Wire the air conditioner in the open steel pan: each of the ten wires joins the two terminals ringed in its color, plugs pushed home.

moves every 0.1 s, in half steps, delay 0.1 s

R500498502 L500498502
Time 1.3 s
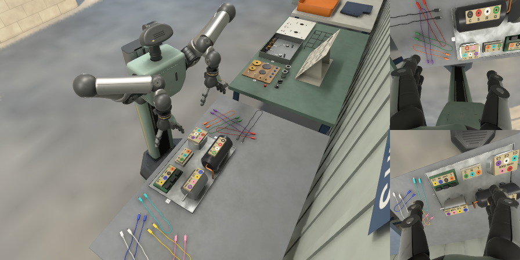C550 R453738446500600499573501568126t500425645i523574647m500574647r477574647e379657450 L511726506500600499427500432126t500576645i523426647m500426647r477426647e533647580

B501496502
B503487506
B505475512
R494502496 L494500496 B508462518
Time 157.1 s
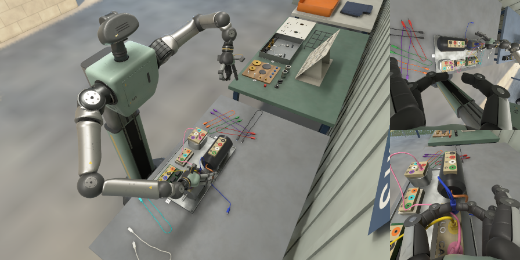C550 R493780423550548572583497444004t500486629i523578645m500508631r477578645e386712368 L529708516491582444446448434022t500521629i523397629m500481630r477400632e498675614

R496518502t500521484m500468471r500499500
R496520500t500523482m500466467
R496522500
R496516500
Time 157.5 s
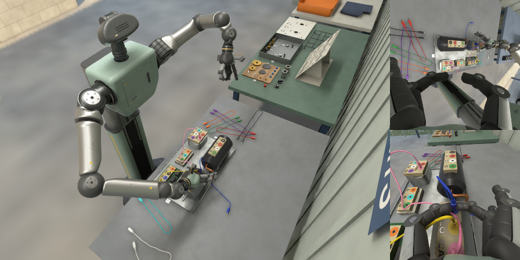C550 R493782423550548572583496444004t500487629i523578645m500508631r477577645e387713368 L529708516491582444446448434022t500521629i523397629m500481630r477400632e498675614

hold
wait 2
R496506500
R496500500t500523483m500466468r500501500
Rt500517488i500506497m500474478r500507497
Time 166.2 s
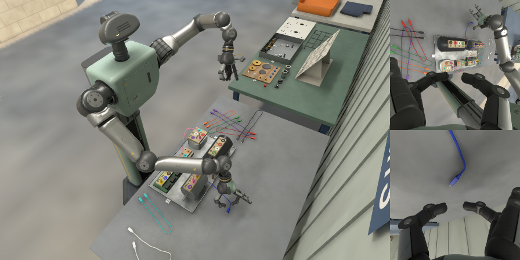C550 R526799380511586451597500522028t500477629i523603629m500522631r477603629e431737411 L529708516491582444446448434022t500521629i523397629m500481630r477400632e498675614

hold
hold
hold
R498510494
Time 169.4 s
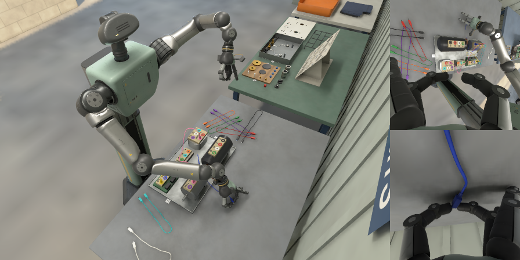C550 R535811391539586469565498576007t500486628i523595635m500510630r477585642e427738406 L529708516491582444446448434022t500521629i523397629m500481630r477400632e498675614

R496514508i500496503m500496498r500503498
R492514506496496504500t500501500i500499500m500499500r500503498
Rt500499500i500501499m500501500r500499500
R492512506494496504500r500498502
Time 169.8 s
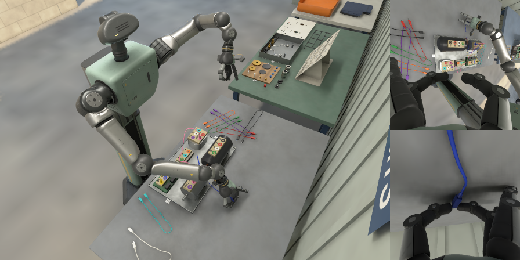C550 R536811391541587471563497578008t500485628i523594636m500511631r477587641e426738406 L529708516491582444446448434022t500521629i523397629m500481630r477400632e498675614

Rt500499500i500502499m500501499r500497502
Rt500498500m500501499
Rt500496500m500504500r500499501
Rt500494500i500501499m500507500r500508495
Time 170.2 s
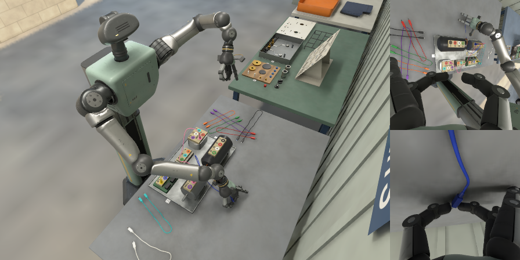C550 R535811391541586471563497578012t500483628i523598634m500513630r477585643e426738406 L529708516491582444446448434022t500521629i523397629m500481630r477400632e498675614

Rt500496500i500503498m500506500r500509494
Ri500503497r500513490
Ri500503497r500509493
Rt500500501i500499500r500505496
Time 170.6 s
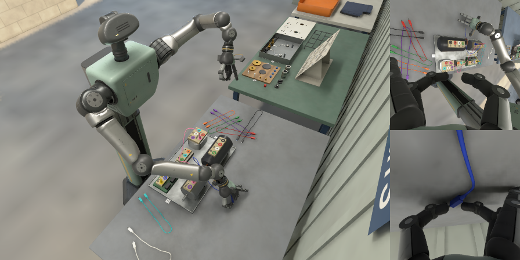C550 R535812392540587471562498578021t500480628i523601631m500518630r477594637e426738406 L529708516491582444446448434022t500521629i523397629m500481630r477400632e498675614

R494502504r500504497
R494490504r500504497
R494474502i500499500
R496452500i500502498r500504496
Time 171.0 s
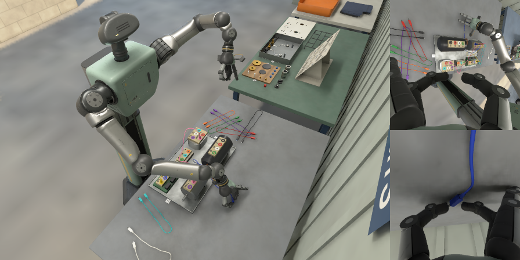C550 R535810392540587470562499579022t500479629i523597634m500519630r477598633e426738406 L529708516491582444446448434022t500521629i523397629m500481630r477400632e498675614

R498438498r500504496
R498456498i500504497
Rr500502498
R498496500r500505496
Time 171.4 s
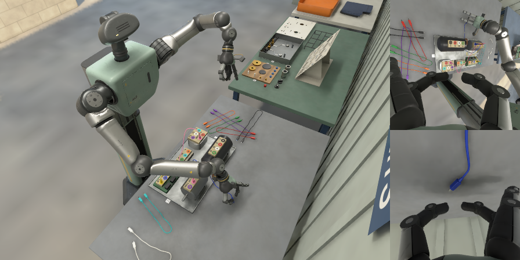C550 R535801392540587469562500579022t500480629i523598633m500519630r477598634e426737405 L529708516491582444446448434022t500521629i523397629m500481630r477400632e498675614

Ri500504496
R498494500
R496472500500508500500i500503497
R496444500502516498500r500502498
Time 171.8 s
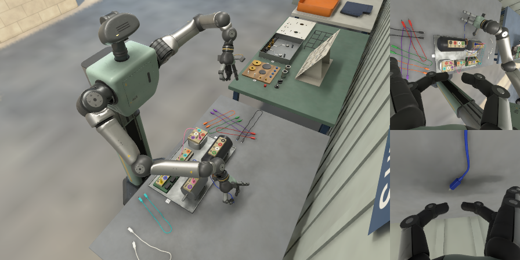C550 R535800392539587469562500578022t500480629i523599633m500519630r477601631e426737404 L529708516491582444446448434022t500521629i523397629m500481630r477400632e498675614

R498420502502526498500
R498408502502536498500
R498410502502538498500r500502498
R496426504502536498500r500503497
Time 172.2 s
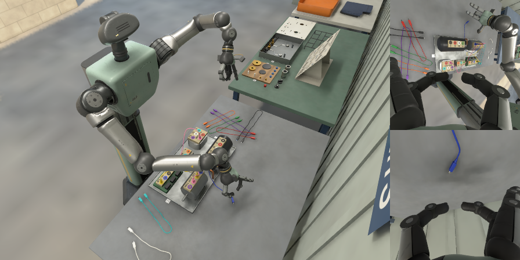C550 R535781392533586461579497561022t500480629i523599632m500519630r477600631e430737410 L529708516491582444446448434022t500521629i523397629m500481630r477400632e498675614

R496446508502530498500i500504496
R495468512500522498500
R494498508500518498500
R496526506500520498500
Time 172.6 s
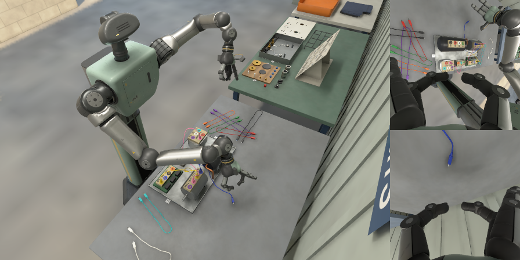C550 R535773394527586457588496546022t500480629i523599632m500519630r477601631e433737413 L529708516491582444446448434022t500521629i523397629m500481630r477400632e498675614

R496554502502526498500
R496572500502532498500
R496582500502534498500
R498586500500532496500
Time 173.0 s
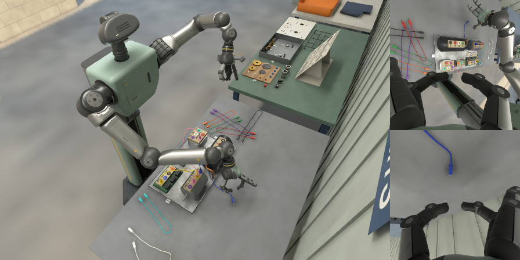C550 R534786394518586453596494527022t500480629i523599632m500519630r477601631e434736414 L529708516491582444446448434022t500521629i523397629m500481630r477400632e498675614

R496572500500522496500
R496550500500512498500
R496526500
hold
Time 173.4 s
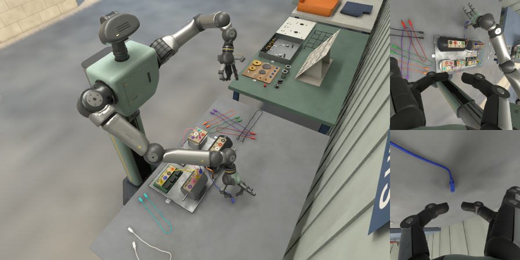C550 R534801394512586451599493512022t500480629i523599632m500519630r477601631e438734418 L529708516491582444446448434022t500521629i523397629m500481630r477400632e498675614

hold
R496508500
R496518500
R496526500
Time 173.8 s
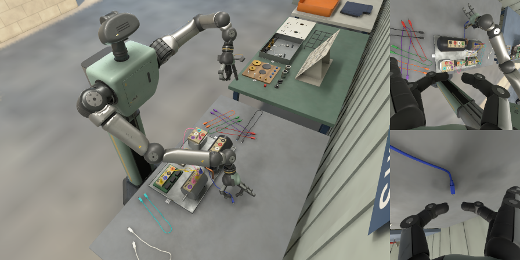C550 R534803394513586451599493512022t500480629i523599632m500519630r477601631e439734419 L529708516491582444446448434022t500521629i523397629m500481630r477400632e498675614

R496528500
R496530500
R498528500
R498522500
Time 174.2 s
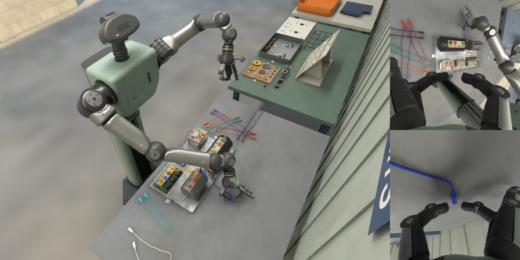C550 R534809394512586451599493513022t500480629i523599632m500519630r477601631e440733421 L529708516491582444446448434022t500521629i523397629m500481630r477400632e498675614

R496518500
R496512500
R496508500i500502498
Ri500502498
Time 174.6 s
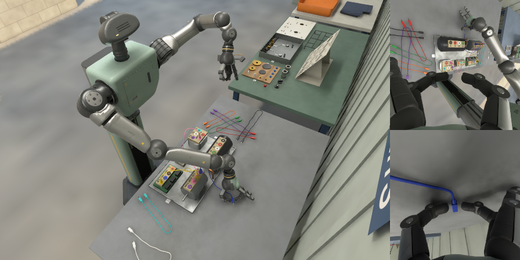C550 R534812394513586451599492512022t500480629i523600632m500519630r477601631e441732423 L529708516491582444446448434022t500521629i523397629m500481630r477400632e498675614

Ri500503498
Rt500503500i500503497m500497500r500502498
Rt500504500m500495500
hold
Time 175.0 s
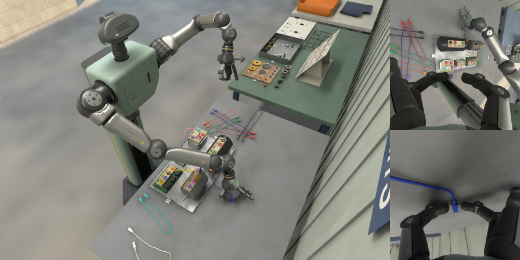C550 R534813394513586451599493513018t500481628i523602630m500517630r477600631e442732423 L529708516491582444446448434022t500521629i523397629m500481630r477400632e498675614

Rt500503501m500495500
Rt500502501m500495500
Rt500502501m500495500
Rt500503501m500495500
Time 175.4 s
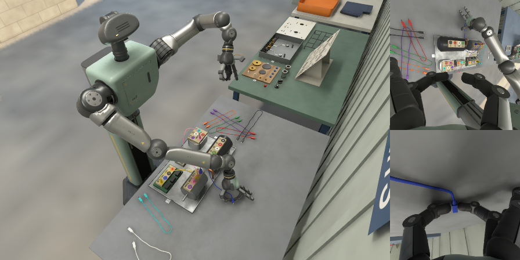C550 R534813394513586451599493513010t500484628i523603629m500512631r477600632e442732423 L529708516491582444446448434022t500521629i523397629m500481630r477400632e498675614

Rt500503501m500495500
Rt500499500i500499501m500498499
Rt500501499i500496503m500496497r500499500
Ri500494505r500496503
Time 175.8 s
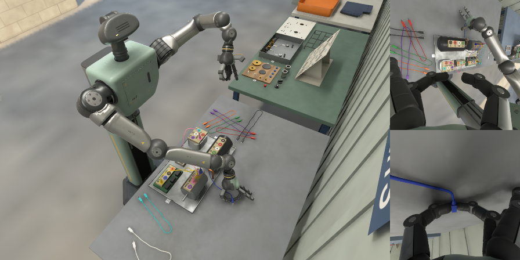C550 R534813394513586451599493513007t500485628i523602629m500510631r477600632e442732423 L529708516491582444446448434022t500521629i523397629m500481630r477400632e498675614

Rt500503499i500494505m500494497r500495504
Ri500494505m500495498r500497502
Ri500494505r500499501
Ri500494505
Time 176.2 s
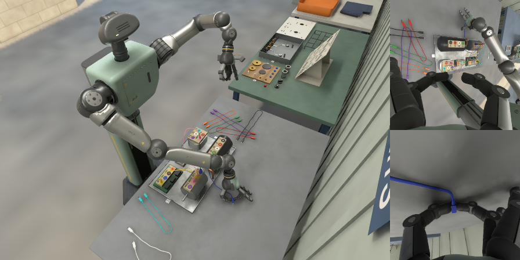C550 R534813394513586451599492513006t500485628i523600631m500509630r477591639e442732423 L529708516491582444446448434022t500521629i523397629m500481630r477400632e498675614

R494492498t500506497i500494505m500490494
R494474498t500511495m500484489
R494450500498502500500t500513493i500494505m500480486r500499500
R492426502494504498500t500509495i500493505m500485490r500498502
